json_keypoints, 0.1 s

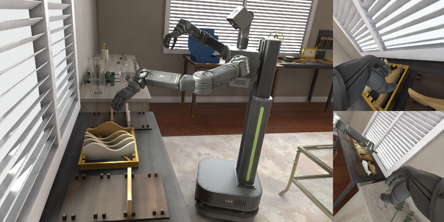R 498 -55 1124, 16 23 -96, 55 79 28, 26, tips 13 20 104, 18 59 105, 3 59 105, -11 59 102, -23 60 92. L 654 526 894, 37 12 -92, -28 -93 -23, 26, tips 12 -20 104, 18 -58 105, 3 -59 105, -11 -59 103, -23 -60 91. Base. Camera 247 1631 1331, 14 -92 -36, -98 -17 6
{"right": {"points": [479.2, -82.9, 1239.2, 485.6, -73.4, 1117.5, 510.8, -37.2, 1130.3], "thumb": [12.6, 20.4, 104.4], "index": [18.1, 59.0, 105.4], "middle": [3.0, 58.9, 105.5], "ring": [-10.7, 59.2, 102.3], "little": [-23.1, 60.3, 92.1]}, "left": {"points": [609.0, 511.5, 1004.1, 647.6, 504.5, 888.4, 660.2, 547.2, 899.1], "thumb": [12.3, -20.2, 104.2], "index": [17.9, -58.4, 104.9], "middle": [3.1, -58.8, 105.1], "ring": [-10.7, -59.3, 102.5], "little": [-22.8, -60.3, 91.4]}, "base": [0.0, 0.0, 0.000]}

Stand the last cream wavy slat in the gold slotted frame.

{"right": {"points": [479.4, -82.8, 1239.1, 485.8, -73.4, 1117.5, 511.0, -37.2, 1130.3], "thumb": [12.4, 19.5, 104.9], "index": [18.1, 59.2, 105.5], "middle": [3.4, 59.4, 105.7], "ring": [-10.7, 59.5, 102.0], "little": [-23.1, 60.5, 92.1]}, "left": {"points": [620.2, 481.7, 1009.9, 640.3, 477.5, 889.5, 661.4, 516.8, 900.3], "thumb": [12.4, -19.8, 104.1], "index": [17.8, -58.5, 104.9], "middle": [3.1, -58.9, 105.0], "ring": [-10.7, -59.4, 102.5], "little": [-23.0, -60.2, 91.4]}, "base": [0.0, 0.1, 0.000]}
